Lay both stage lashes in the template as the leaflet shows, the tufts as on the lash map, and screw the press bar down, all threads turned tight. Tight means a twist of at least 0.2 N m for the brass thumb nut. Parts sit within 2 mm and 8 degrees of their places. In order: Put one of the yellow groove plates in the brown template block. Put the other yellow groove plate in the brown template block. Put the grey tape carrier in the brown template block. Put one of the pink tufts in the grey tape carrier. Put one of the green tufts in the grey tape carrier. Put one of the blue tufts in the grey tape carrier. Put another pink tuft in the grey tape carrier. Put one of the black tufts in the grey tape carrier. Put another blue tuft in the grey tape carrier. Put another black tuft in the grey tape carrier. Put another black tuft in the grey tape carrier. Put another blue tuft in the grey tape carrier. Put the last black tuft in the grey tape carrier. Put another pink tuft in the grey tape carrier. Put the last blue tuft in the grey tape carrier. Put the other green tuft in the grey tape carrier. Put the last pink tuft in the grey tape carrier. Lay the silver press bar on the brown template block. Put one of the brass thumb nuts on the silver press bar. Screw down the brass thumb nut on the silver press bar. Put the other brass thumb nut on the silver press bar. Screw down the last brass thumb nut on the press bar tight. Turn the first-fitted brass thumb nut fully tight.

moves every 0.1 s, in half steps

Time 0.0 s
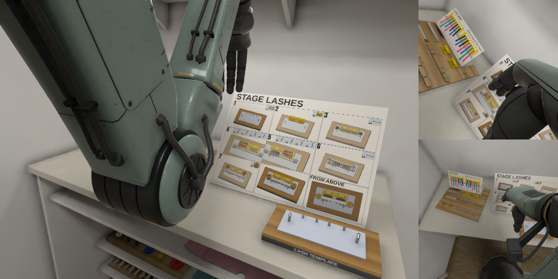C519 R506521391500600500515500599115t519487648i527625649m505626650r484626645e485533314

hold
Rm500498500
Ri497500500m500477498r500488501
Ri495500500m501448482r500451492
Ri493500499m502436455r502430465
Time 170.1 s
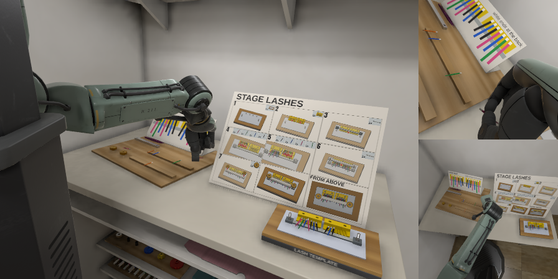C519 R493580434505600508519492598000t522547629i525563630m509553581r487550572e421519348

R548492432500554496500
R547494434500554496500
R549494435500552496500
R551494436498552495500
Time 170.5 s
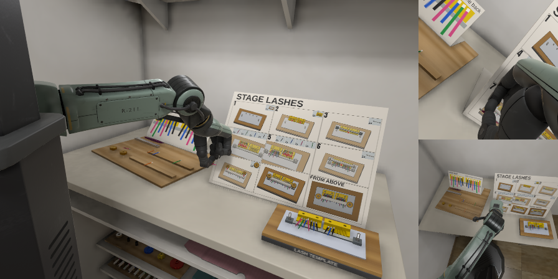C519 R504578419509599506556490582000t522547629i525563630m509553581r487550572e413518343

R553496440498552495500
R556498443498554495500
R560498445498554495500
R563500447498552495500
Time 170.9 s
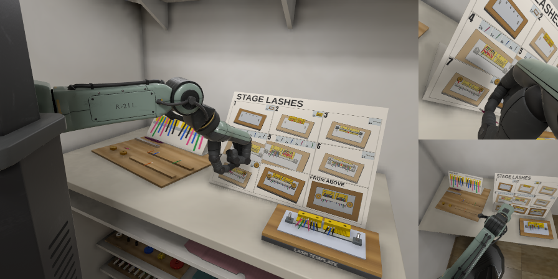C519 R517577406513599502583488554000t522547629i525563630m509553581r487550572e411518343

R566502446496552494500
R566500446496554494500
R568498445496554494500
R569500443496552495500
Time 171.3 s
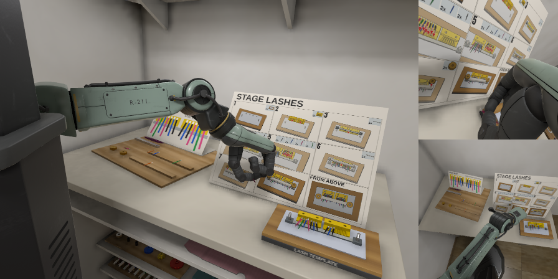C519 R531577394516599495597485517000t522547629i525563630m509553581r487550572e418519347

R573500441495552497500
R577500438495554497500
R580500435496554495500
R585500431496552495500
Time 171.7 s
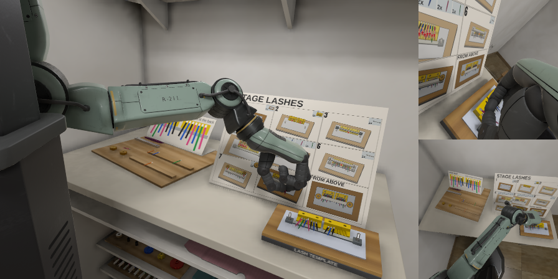C519 R548578380514598487596484478000t522547629i525563630m509553581r487550572e432519354

R585500431495546497500
R580500435494540499500
R565510448496532498500
R550522460496524498500
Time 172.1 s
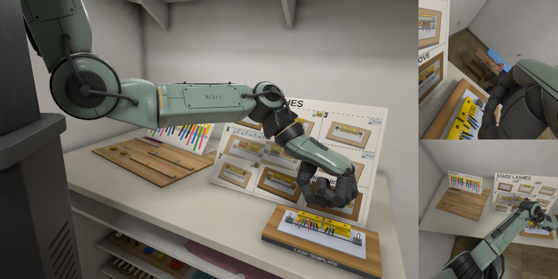C519 R565579366510598482585482450000t522547629i525563630m509553581r487550572e450516360

R528528476496514498500
R511528492498506499500
R501520498
hold
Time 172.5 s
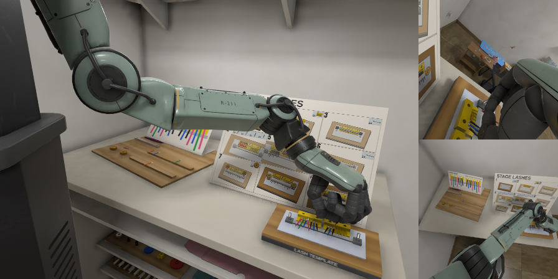C519 R568584363509598480581482444000t522547629i525563630m509553581r487550572e457514361

hold
R499506502499488502500
R501514503498476504500t500502499i501497499m500500499r500501499
R500516500497472505500
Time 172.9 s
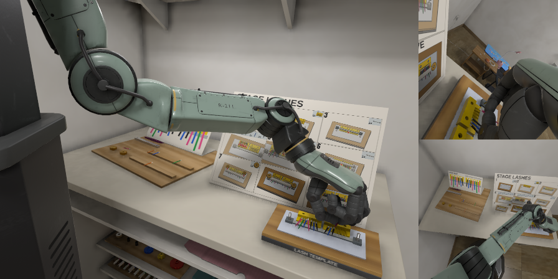C519 R568586363509598480586482452000t522547629i525563630m509553581r487550572e455515361

R500514500497474505500
R499512502499484502500
R499510502
R500510500
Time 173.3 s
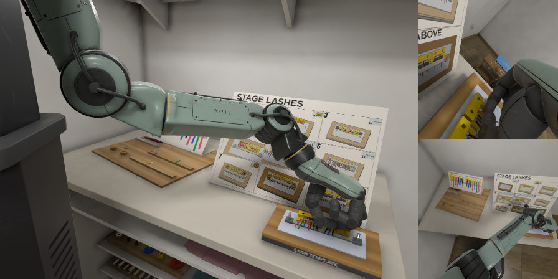C519 R568589364509597480592484464000t522547629i526562631m509553580r487551571e453515359

R500508500
hold
hold
hold
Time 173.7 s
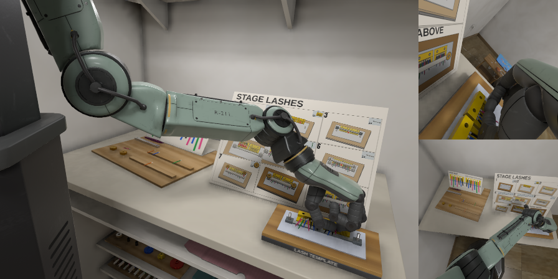C519 R568590364509597480592484464000t522547629i526562631m509553580r487551571e454515359

hold
Rt500501499i500498499
Rt500501500i500499500
Rt500499500i500501500
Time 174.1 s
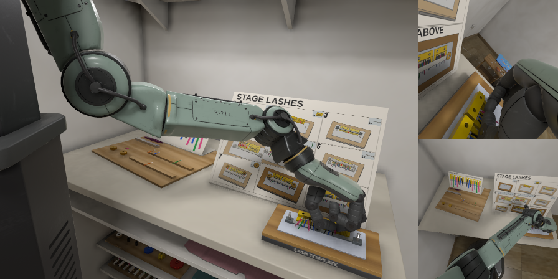C519 R568590364509597480592484464000t522546629i526562631m509553580r487551571e454515359

hold
Rt500498500i500502500m500500501
Rt500495500i499507500m500500505r500499504
Rt500495500i499507500m500500507r500499506
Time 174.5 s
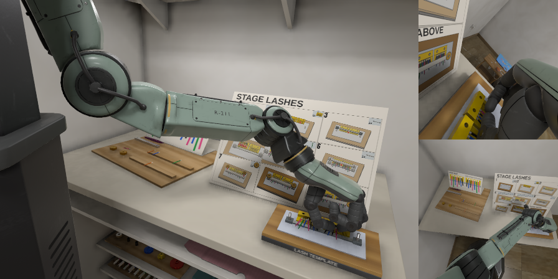C519 R568590364509597480592484464000t522543629i525567631m509553583r487550573e454515359

Rt500497500m499500507r500499506
Ri499502500r500499504
Rt500501500m500500502r500499503
Rm500500501
Rm500500501
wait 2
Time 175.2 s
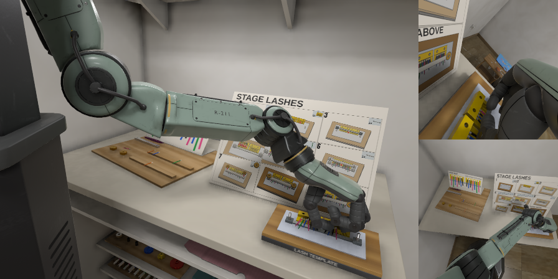C519 R568590364509597480592484464001t522542629i524571631m508552589r487548580e454515359

R497492501
R493478505
R478472520
R456480543502500501500
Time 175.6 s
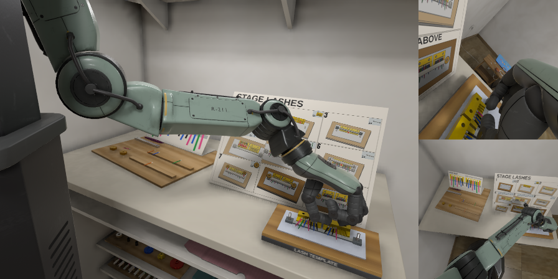C519 R566586366509597480592484464001t522542629i524571631m508552589r487548580e451516359

R437490562504502502500
R423498575
R418502582503502504500
R415502582504504505500
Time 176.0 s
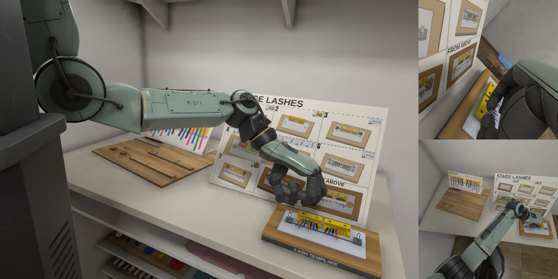C519 R550585381508598482591485462001t522542629i524571631m508552589r487548580e441518359

R415502582505504503500
R412502583505504503500
R414500584506504505500
R415502582506504505500
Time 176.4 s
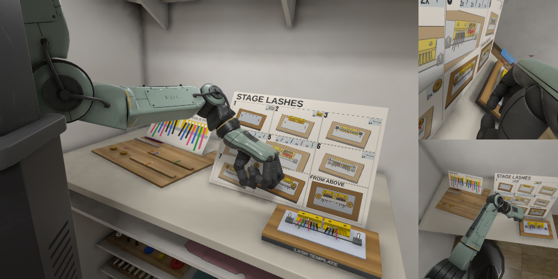C519 R531585400507599485590487459001t522542629i524571631m508552589r487548580e435519359

R415502582506504505500
R414502584506504505500
R414500584506504505500
R412500583506504505500
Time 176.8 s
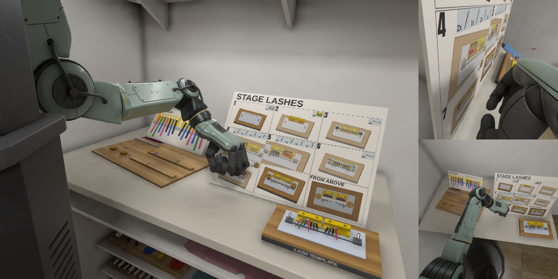C519 R511585418505599489589491455001t522542629i524571631m508552589r487548580e433519363

R414502584506504505500
R414502584506506505500
R414500584506506505500
R414500584506504505500
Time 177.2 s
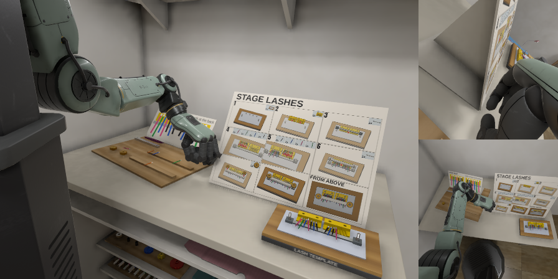C519 R492585437503600493587494451001t522542629i524571631m508552589r487548580e433517371

R414500584506504505500
R414500584506504505500
R412500583506504505500
R414500584505502503500
